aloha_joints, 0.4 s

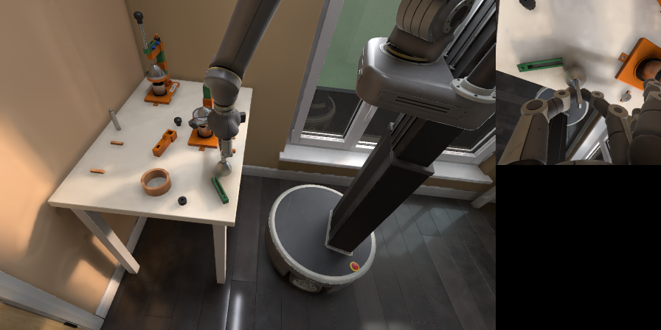R joints -46 54 -16 108 20 23 59, 494 247 868, 5 -6 -100, 61 -79 8, 1, tips 0 -14 175, 30 116 164, 0 11 177, -30 116 164. Torso joints 915. Base. Camera 254 767 1426, 18 -65 -74, -93 -35 8
[-0.799, 0.949, -0.280, 1.890, 0.343, 0.408, 1.026, 0.01, 0.000, -0.014, 0.175, 0.030, 0.116, 0.164, 0.000, 0.011, 0.177, -0.030, 0.116, 0.164, 0.915, 0.000, 0.000, 0.000]

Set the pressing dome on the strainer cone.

[-0.812, 0.786, -0.313, 1.946, 0.203, 0.517, 0.893, 0.00, 0.000, 0.003, 0.167, 0.030, 0.103, 0.172, 0.000, -0.016, 0.163, -0.030, 0.103, 0.172, 0.915, 0.000, 0.000, 0.000]
